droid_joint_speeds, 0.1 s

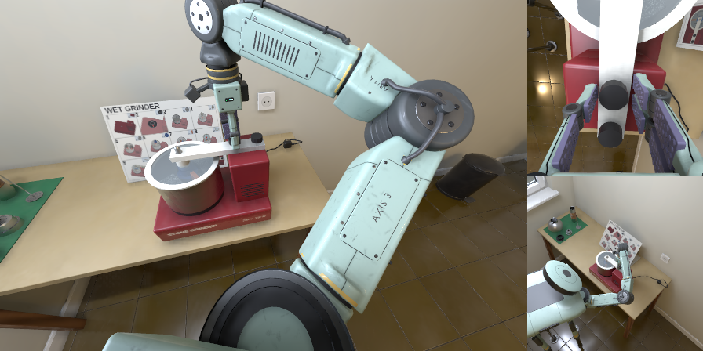R joints 39 116 -67 103 121 -105 139, 619 147 1068, 0 -1 -100, 91 42 0, 42. Torso joints 617. Base. Head 8 47. Camera 235 11 1346, 68 9 -73, 14 -99 0

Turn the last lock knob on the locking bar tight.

[-0.21, -0.36, 0.21, -0.05, -0.24, -0.36, -1.76, 0.65, 0.001, 0.000, 0.000, 0.00, 0.00, 0.00]
